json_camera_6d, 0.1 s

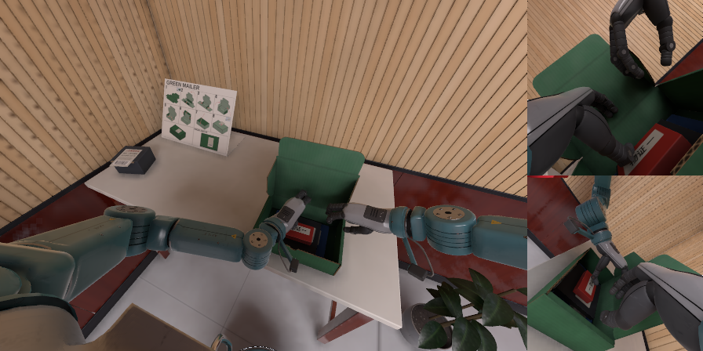R 206 133 523, -19 42 89, -84 -54 8, 35, tips 15 22 124, 21 71 126, 3 74 126. L 116 114 604, 38 18 91, -44 90 0, 65, tips 16 -8 122, 21 -88 125, 4 -89 126. Base. Head 22 44. Camera 1364, 0 -72 -69
{"right": {"position": [0.206, 0.133, 0.523], "rotation": [-0.516, 0.730, -0.449, -0.836, -0.542, 0.079], "gripper": 0.035, "thumb": [0.015, 0.022, 0.124], "index": [0.021, 0.071, 0.126], "middle": [0.003, 0.074, 0.126]}, "left": {"position": [0.116, 0.114, 0.604], "rotation": [0.815, 0.397, -0.422, -0.438, 0.899, 0.001], "gripper": 0.065, "thumb": [0.016, -0.008, 0.122], "index": [0.021, -0.088, 0.125], "middle": [0.004, -0.089, 0.126]}, "base": [0.000, 0.000, 0.000], "head": [0.377, 0.766]}

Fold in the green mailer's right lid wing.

{"right": {"position": [0.205, 0.141, 0.516], "rotation": [-0.517, 0.722, -0.459, -0.833, -0.547, 0.079], "gripper": 0.034, "thumb": [0.015, 0.022, 0.124], "index": [0.021, 0.071, 0.126], "middle": [0.004, 0.072, 0.125]}, "left": {"position": [0.115, 0.120, 0.609], "rotation": [0.815, 0.401, -0.419, -0.442, 0.897, -0.002], "gripper": 0.081, "thumb": [0.014, 0.007, 0.120], "index": [0.021, -0.088, 0.125], "middle": [0.004, -0.089, 0.126]}, "base": [0.000, 0.000, 0.000], "head": [0.375, 0.766]}
